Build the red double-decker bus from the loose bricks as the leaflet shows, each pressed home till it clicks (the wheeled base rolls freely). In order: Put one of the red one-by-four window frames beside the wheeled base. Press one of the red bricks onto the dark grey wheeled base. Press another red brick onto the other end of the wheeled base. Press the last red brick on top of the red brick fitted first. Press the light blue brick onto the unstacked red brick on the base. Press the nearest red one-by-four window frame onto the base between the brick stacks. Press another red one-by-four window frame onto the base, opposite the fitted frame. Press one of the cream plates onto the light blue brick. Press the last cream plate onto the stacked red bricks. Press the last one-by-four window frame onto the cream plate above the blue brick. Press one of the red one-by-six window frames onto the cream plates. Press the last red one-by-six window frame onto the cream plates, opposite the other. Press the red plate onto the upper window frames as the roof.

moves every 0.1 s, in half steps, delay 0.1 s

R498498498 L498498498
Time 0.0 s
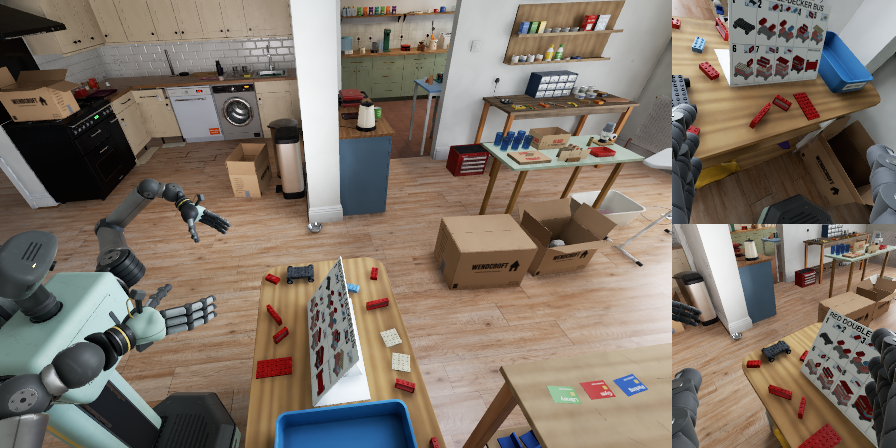C537 R407647370542530586590499456126t500425645i523574647m500574647r477574647e374667248 L376684483570550449462466414127t500576645i523426647m500426647r477426647e262689497

R498496498 L498496498
R496490497e500492500 L498490500e500492500
R496482497e500482500 L496480499e500482500
R496472497e500474500 L496472497e500472500
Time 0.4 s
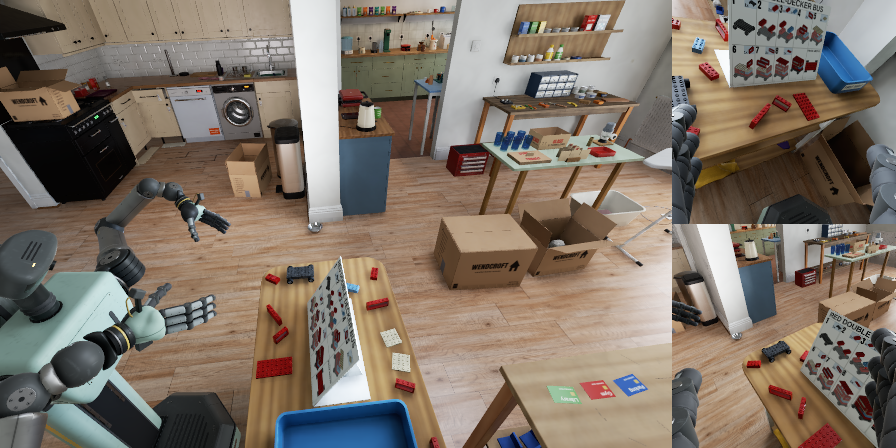C537 R407646370542530586590499456126t500425645i523574647m500574647r477574647e374666248 L376683483570550449462466414127t500576645i523426647m500426647r477426647e262688497

R498466498e500466500 L498466498e498464500
R498458498e500460500 L498458500e500460500
R498450500e502454502 L498448500e504456503
R496452499e502456502 L496452497e504458503
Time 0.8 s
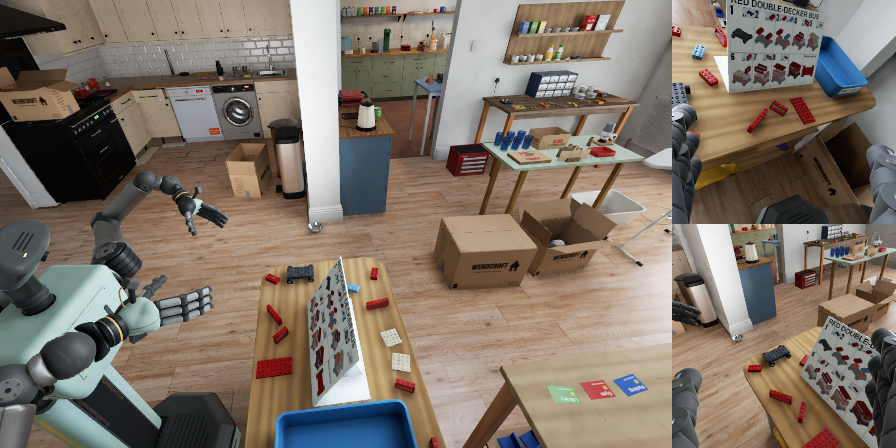C537 R407637370542530586590499456126t500425645i523574647m500574647r477574647e374659248 L376674483570550449462466414127t500576645i523426647m500426647r477426647e262681497

R496456497e502458500 L496456497e502458500
R496456497e500458500 L498454498e500456500
R496460497e500462500 L498458498e500460500
R498462498e500464500 L498462498e500464500
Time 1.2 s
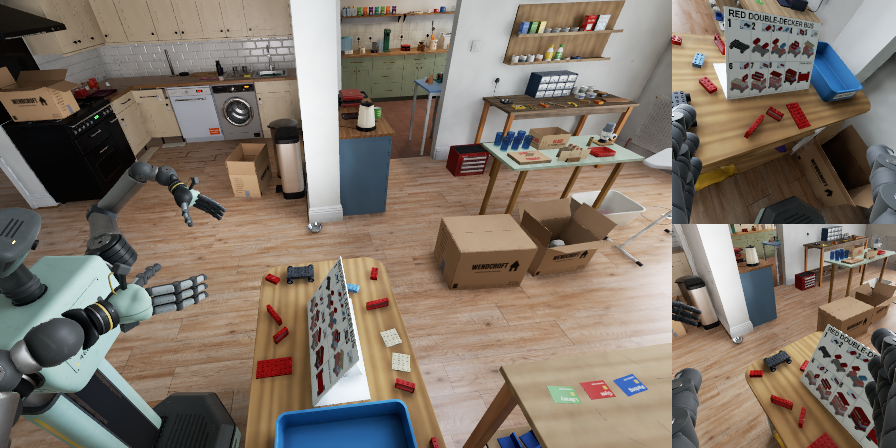C537 R407628370542530586590499456126t500425645i523574647m500574647r477574647e374649248 L376664483570550449462466414127t500576645i523426647m500426647r477426647e262671497

R498464500e500466500 L498464498e502466500
R496462499e500464500 L496462499e502466500
R496462497e500464500 L496462499e500464500
R496462497e500464500 L498462498e500462500
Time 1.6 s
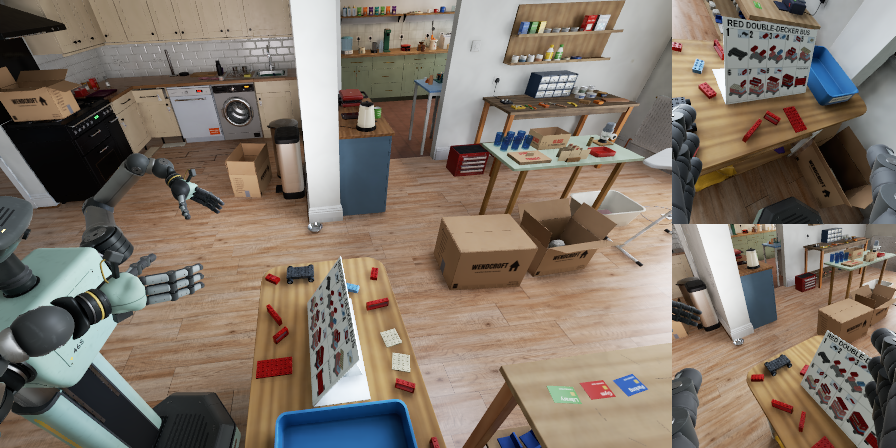C537 R407620370542530586590499456126t500425645i523574647m500574647r477574647e374641248 L376656483570550449462466414127t500576645i523426647m500426647r477426647e263664498

R496462497e500464500 L498462498e500462500
R498464498e500466500 L496464497e500466500
R498468498e500468500 L496466497e500468500
R496466499e500466500 L498464498e500466500
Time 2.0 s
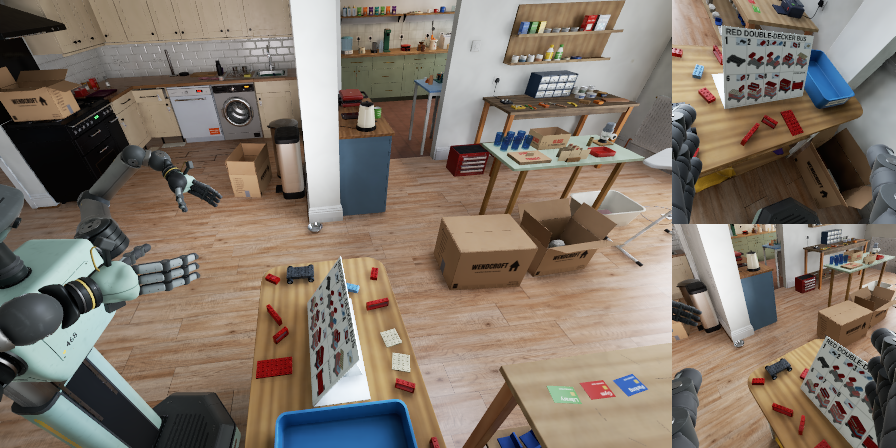C537 R407612370542530586590499456126t500425645i523574647m500574647r477574647e374634248 L376649483570550449462466414127t500576645i523426647m500426647r477426647e262656497

R496466497e500468500 L498466498e500466500
R496464497e500466500 L496464497e502466500
R496460497e500462500 L496458497e502462500
R496458497e500460500 L498458500e500460500
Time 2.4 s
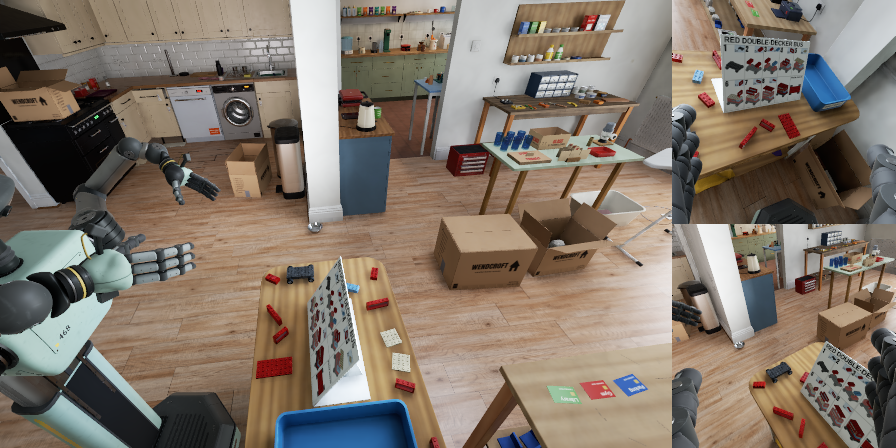C537 R407604370542530586590499456126t500425645i523574647m500574647r477574647e374626248 L376641482570550449462466414127t500576645i523426647m500426647r477426647e262648497

R498462498e500464500 L498462500e500464500
R498466498e500468500 L496466497e500468500
R496468499e500470500 L496468497e502468498
R496462497e500462500 L498460498e502464500
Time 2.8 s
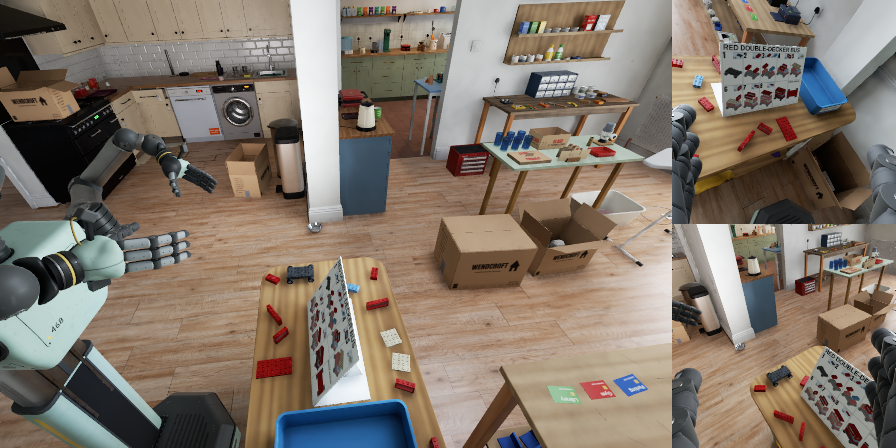C537 R407597370542530586590499456126t500425645i523574647m500574647r477574647e374618248 L376633483570550449462466414127t500576645i523426647m500426647r477426647e262640498

R496458497e500460500 L498458498e500460500
R496462497e500464500 L496462497e500462500
R496464497e500464500 L496462497e500464500
R498460498e500462500 L498460498e500462500
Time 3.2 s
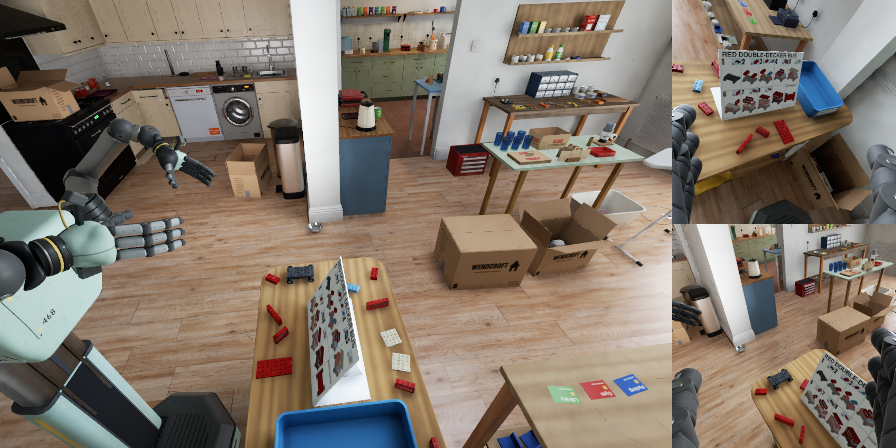C537 R407588370542530586590499456126t500425645i523574647m500574647r477574647e374610248 L376625483570550449462466414127t500576645i523426647m500426647r477426647e262632497

R498464498e500466500 L498464500e500464500
R496468497e500468500 L496468499e500468500
R496470499e500468498 L496468497e498468498
R496472497e498470498 L496472497e496468497
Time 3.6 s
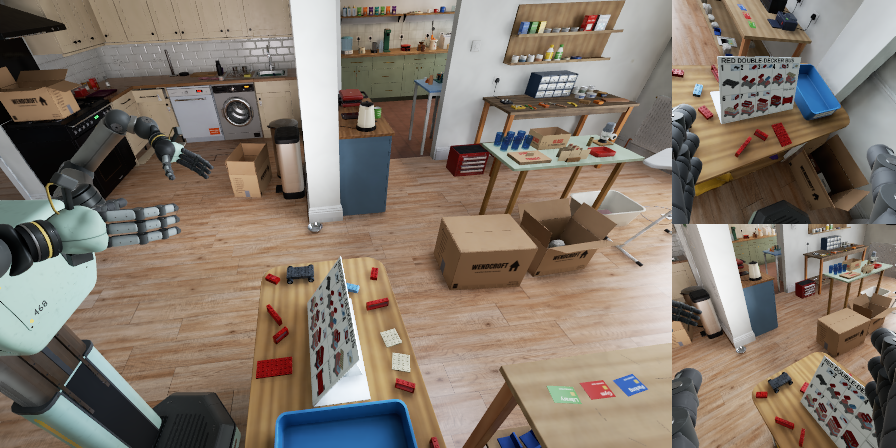C537 R407581370542530586590499456126t500425645i523574647m500574647r477574647e374602248 L376618483570550449462466414127t500576645i523426647m500426647r477426647e262624497

R496480497e498478498 L496480497e498476498
R496490497 L498490498
hold
hold
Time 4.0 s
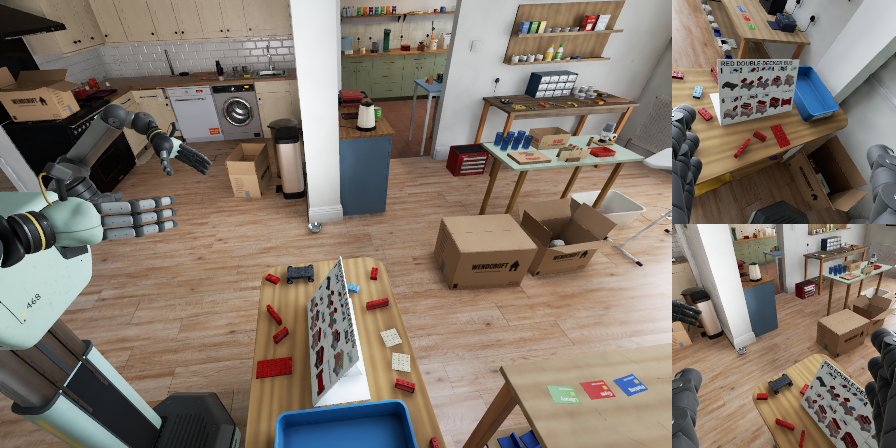C537 R407578371542530586590499456126t500425645i523574647m500574647r477574647e374598248 L376615483570550449462466414127t500576645i523426647m500426647r477426647e262619497

hold
R496496497
hold
B500501499
L496496497 B499504497
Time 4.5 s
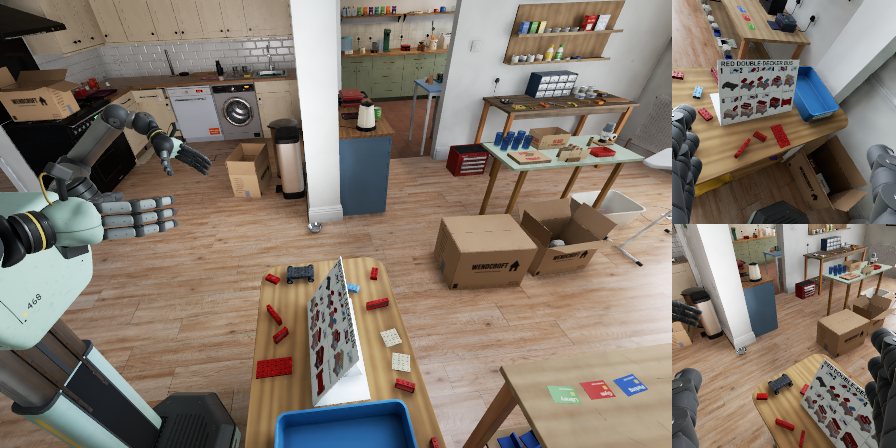C537 R407578371542530586590499456126t500425645i523574647m500574647r477574647e374598248 L376615483570550449462466414127t500576645i523426647m500426647r477426647e262620497

B498509495
B498514492
B497519489
B496523487
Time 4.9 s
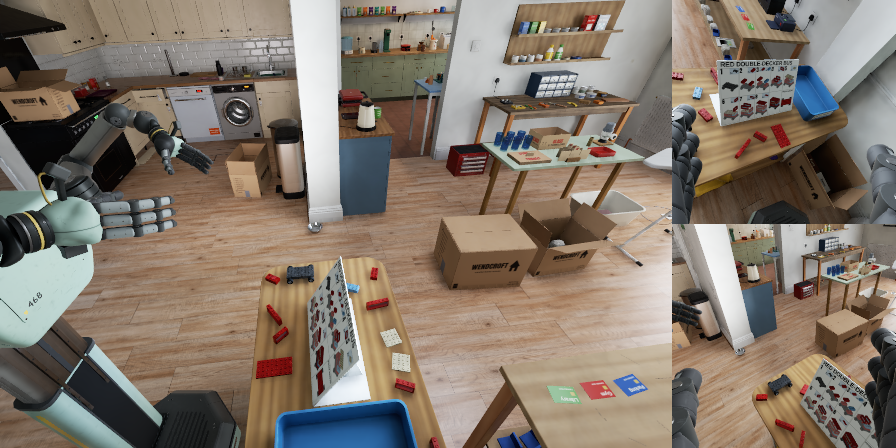C537 R406578371543530585589500455126t500425645i523574647m500574647r477574647e371598250 L377614484570550448460466415127t500576645i523426647m500426647r477426647e263620501

B496528485
B495532482
B495535479
B494539477
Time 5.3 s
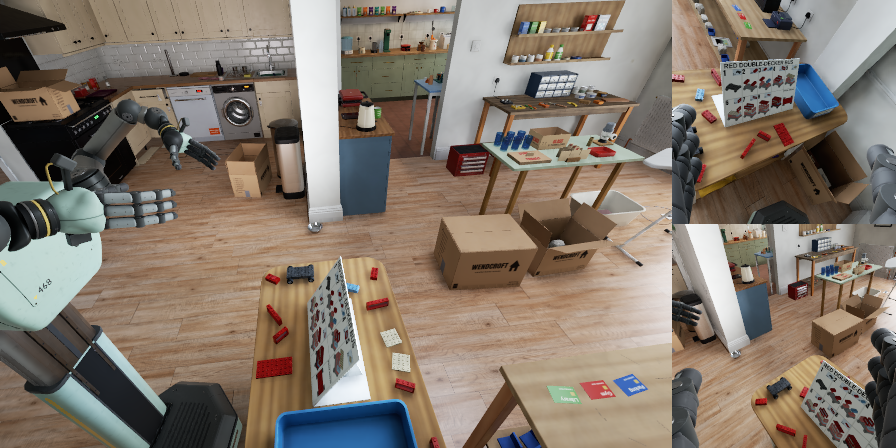C537 R404578379547530583587499451126t500425645i523574647m500574647r477574647e364598259 L380614493567550445457466417127t500576645i523426647m500426647r477426647e268620514

B494542475
B493546473
B493550471
B492553469
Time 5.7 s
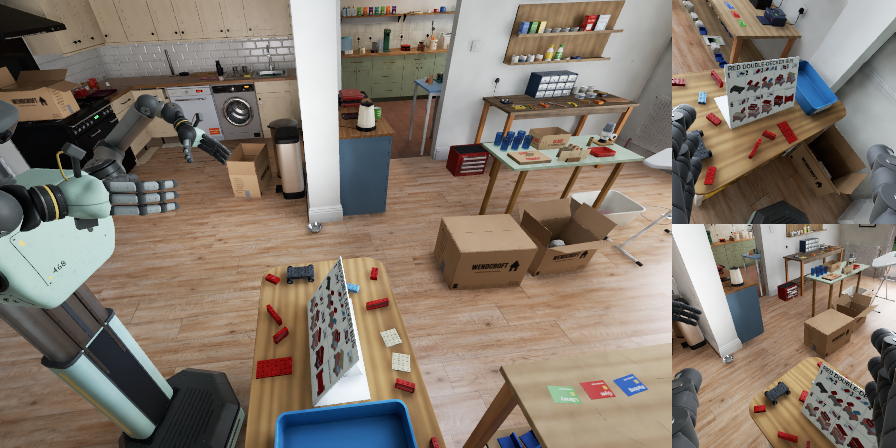C537 R402578389553530579583499445126t500425645i523574647m500574647r477574647e353598272 L387614504563550440450466420127t500576645i523426647m500426647r477426647e276620535

B492556468
B492558467
B491561465
B491563463
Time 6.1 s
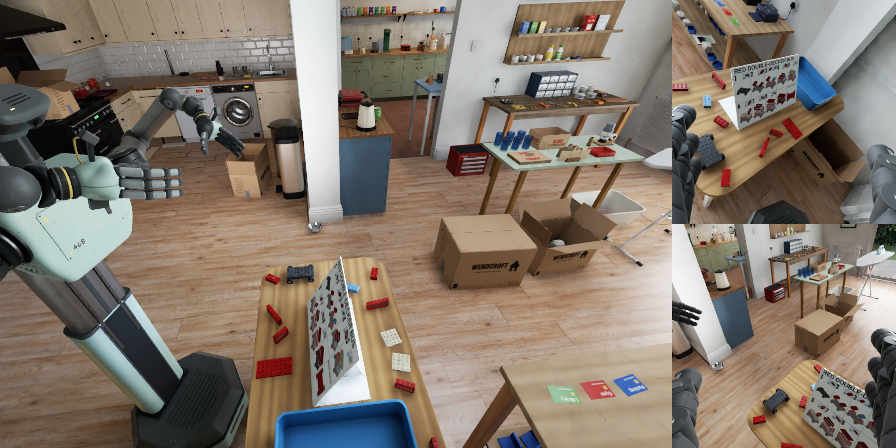C537 R401578403561530574577499437126t500425645i523574647m500574647r477574647e340598292 L396614520557550434443466425127t500576645i523426647m500426647r477426647e290620561

B491565462
B491566461
B491567461
B491569460
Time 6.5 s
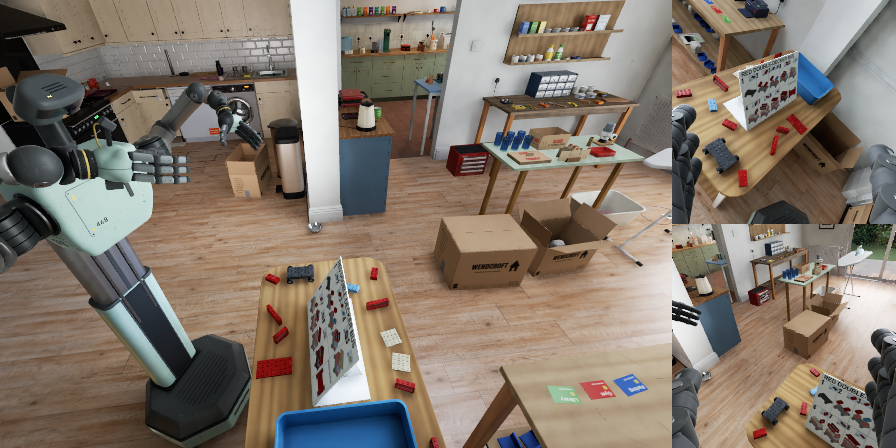C537 R400578420569530566570499428126t500425645i523574647m500574647r477574647e327598316 L410614536549550428435466432127t500576645i523426647m500426647r477426647e308620589

B491569461
B490569460
B490569460
B491568460
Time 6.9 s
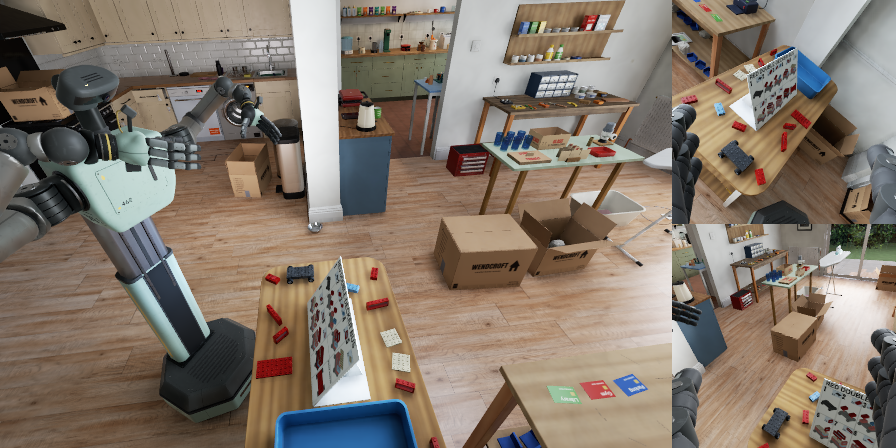C537 R403578438576530557560499420126t500425645i523574647m500574647r477574647e317598343 L426614552539550423427466441127t500576645i523426647m500426647r477426647e331619616

B491569460
B491567461
B491566462
B491564463
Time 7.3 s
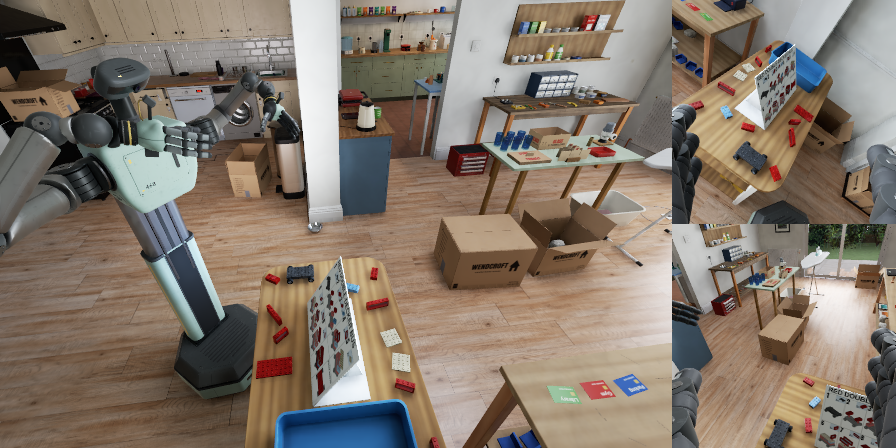C537 R407578455583530548550499414126t500425645i523574647m500574647r477574647e311598371 L444614565530550418420466450127t500576645i523426647m500426647r477426647e358619641

B491563463
B492561464
B492558466
B492555468
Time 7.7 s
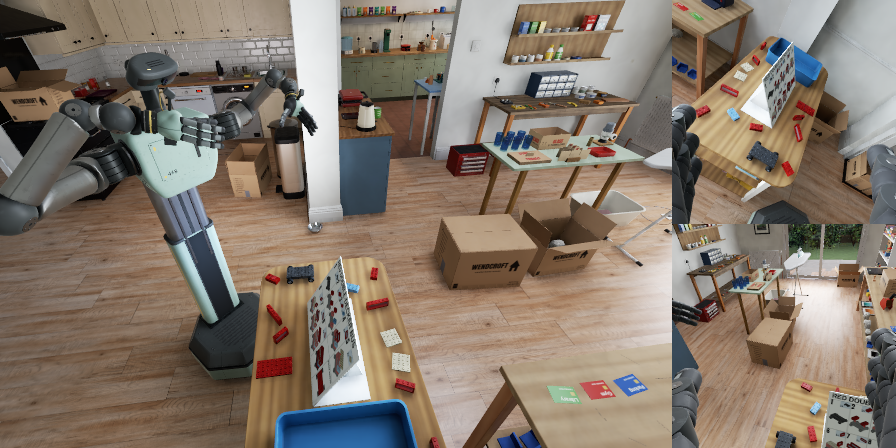C537 R412578470587530538540499408126t500425645i523574647m500574647r477574647e307598398 L461614575520550416415466460127t500576645i523426647m500426647r477426647e385619660

B492553469
B493549472
B493546474
B494542475
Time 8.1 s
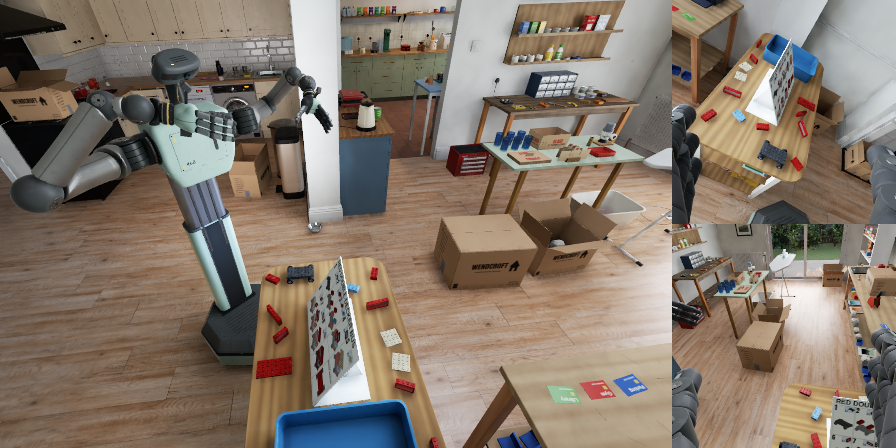C537 R419578482591530530531499405126t500425645i523574647m500574647r477574647e307598420 L477614583512550414412466468127t500576645i523426647m500426647r477426647e408620674

B494538477
B495535480
B495531482
B496526485
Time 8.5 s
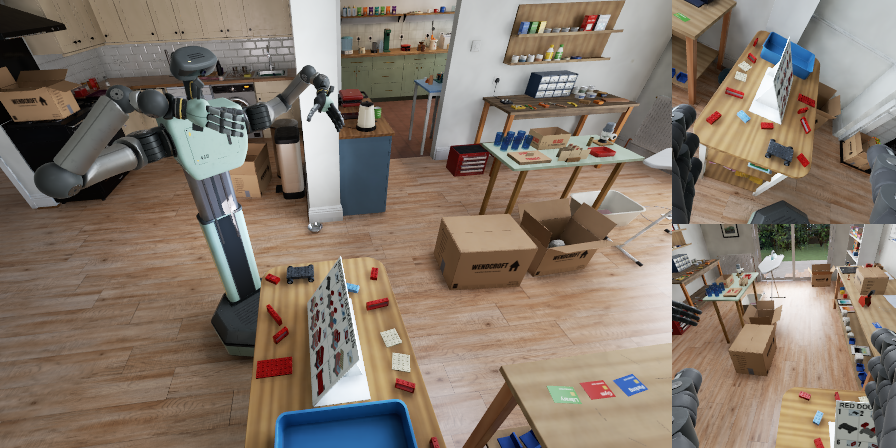C537 R424578491593530523525499403126t500425645i523574647m500574647r477574647e308598437 L489614587506550413410466474127t500576645i523426647m500426647r477426647e427620683

B496522487
B497518490
B498513492
B499509495
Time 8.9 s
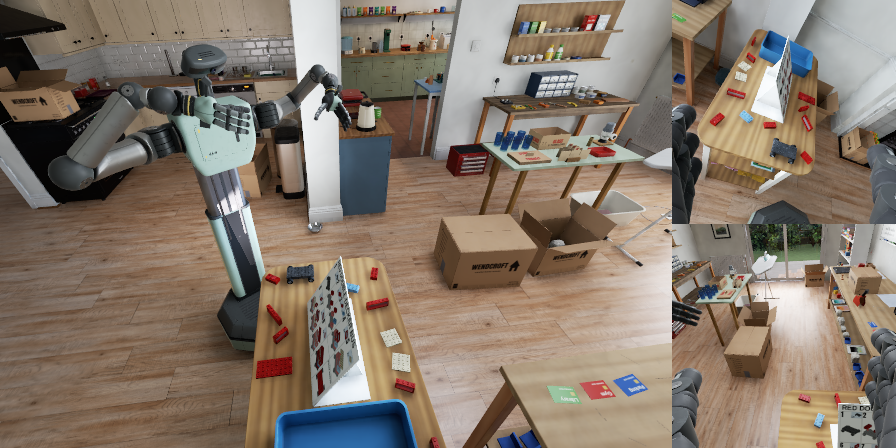C537 R427578496593530520521499402126t500425645i523574647m500574647r477574647e309598446 L497614589503550413409466478127t500576645i523426647m500426647r477426647e438620687

B499504497
B500502499
B501505498
B502510497
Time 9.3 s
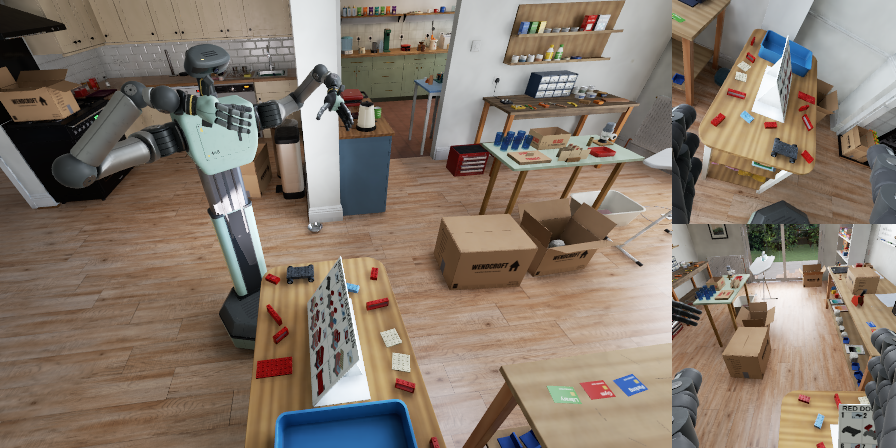C537 R428578497594530519520499402126t500425645i523574647m500574647r477574647e309598449 L498614589502550413408466479127t500576645i523426647m500426647r477426647e441620688

B504515495
B505519493
B506523491
B507528489
